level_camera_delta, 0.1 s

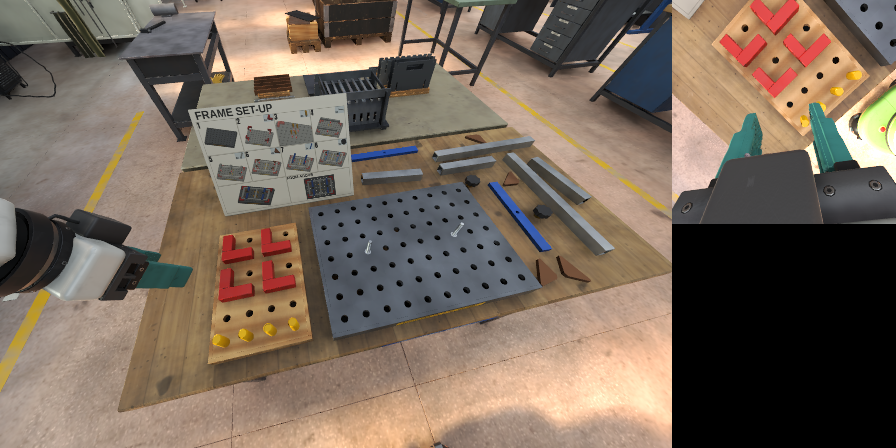R -243 294 129, 14 94 31, 93 -1 -38, 50. Base. Head -12 55. Camera 539, 0 82 57, 100 0 0

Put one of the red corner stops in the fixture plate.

R523518557515528493488 B500500500 E501500
